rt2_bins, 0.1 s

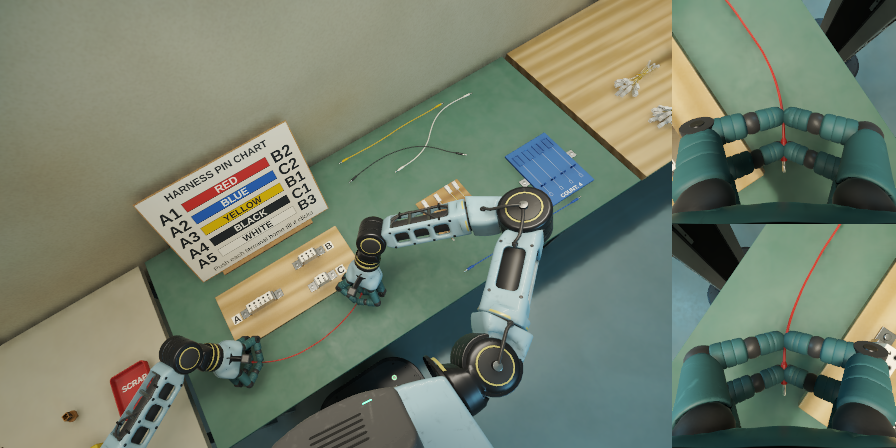R 334 -133 63, -28 41 -87, 83 56 0, 0, tips 19 -6 109, 19 7 109, -19 7 109, -19 -7 109. L 336 160 64, -28 -41 -87, -82 57 0, 0, tips 19 6 109, 19 -7 109, -19 -7 109, -19 7 109. Base. Camera 127 -75 1056, 39 -11 -92, -52 -85 -12

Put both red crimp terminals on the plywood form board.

0 130 136 128 127 127 142 255 128 127 127 128 128 128 128 128 128 128 128 128 129 130 128 130 127 114 255 128 128 128 128 128 128 128 128 128 128 128 128 128 128 128
